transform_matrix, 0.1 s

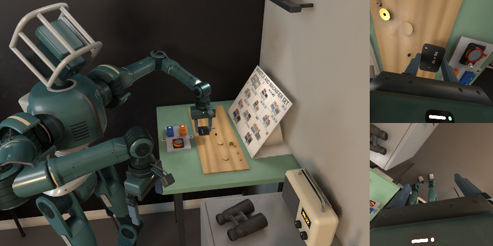R 495 -223 260, 0 0 -100, 0 -100 0, 110. L 378 439 68, 0 1 -100, -85 -53 -1, 51. Base. Camera 871 -718 904, -38 75 -54, 90 43 -4
right matrix: 1.000 0.000 -0.001 0.495 0.000 -1.000 0.001 -0.223 -0.001 -0.001 -1.000 0.260; gripper: 0.110
left matrix: 0.528 -0.849 0.005 0.378 -0.849 -0.528 0.008 0.439 -0.004 -0.008 -1.000 0.068; gripper: 0.051
base: 0.000 0.000 0.000

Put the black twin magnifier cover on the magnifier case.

right matrix: 1.000 0.000 0.000 0.495 0.000 -1.000 0.000 -0.223 0.000 0.000 -1.000 0.260
left matrix: 0.528 -0.849 -0.002 0.326 -0.849 -0.528 0.001 0.394 -0.002 0.001 -1.000 0.067; gripper: 0.041
